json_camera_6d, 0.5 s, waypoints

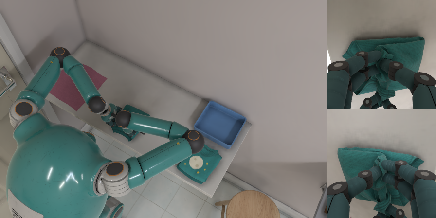R -138 88 1608, 10 20 97, -50 86 -12, 0, tips 0 -9 143, 12 8 144, -12 8 145. L -225 46 1632, 24 27 93, 50 -86 12, 0, tips 0 6 142, 12 -8 144, -12 -8 144. Base. Camera 2280, 1 -51 -86
{"right": {"position": [-0.138, 0.088, 1.608], "rotation": [0.860, 0.475, -0.188, -0.500, 0.858, -0.119], "gripper": 0.000, "thumb": [0.000, -0.009, 0.143], "index": [0.012, 0.008, 0.144], "middle": [-0.012, 0.008, 0.145]}, "left": {"position": [-0.225, 0.046, 1.632], "rotation": [-0.833, -0.433, 0.345, 0.497, -0.859, 0.123], "gripper": 0.000, "thumb": [0.000, 0.006, 0.142], "index": [0.012, -0.008, 0.144], "middle": [-0.012, -0.008, 0.144]}, "base": [0.000, 0.000, 0.000]}

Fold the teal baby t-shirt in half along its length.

{"right": {"position": [-0.138, 0.091, 1.611], "rotation": [0.860, 0.472, -0.192, -0.497, 0.861, -0.109], "gripper": 0.000, "thumb": [0.000, 0.017, 0.127], "index": [0.012, -0.011, 0.134], "middle": [-0.012, -0.013, 0.134]}, "left": {"position": [-0.226, 0.048, 1.635], "rotation": [-0.832, -0.431, 0.349, 0.494, -0.862, 0.111], "gripper": 0.000, "thumb": [0.000, -0.017, 0.127], "index": [0.012, 0.011, 0.134], "middle": [-0.012, 0.013, 0.134]}, "base": [0.000, 0.000, 0.000]}
